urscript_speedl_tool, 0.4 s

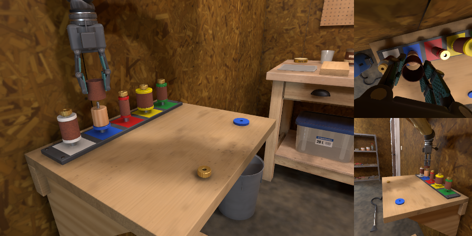R -225 133 598, -1 100 0, 91 1 42, 44. Base. Camera 1165, -2 37 93, 100 4 0

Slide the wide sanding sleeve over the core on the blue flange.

speedl(in_tool([-0.003, 0.001, 0.065, 0.00, 0.00, 0.00]), a=5)
rq_move(167)
set_base([0.000, 0.000, 0.000])
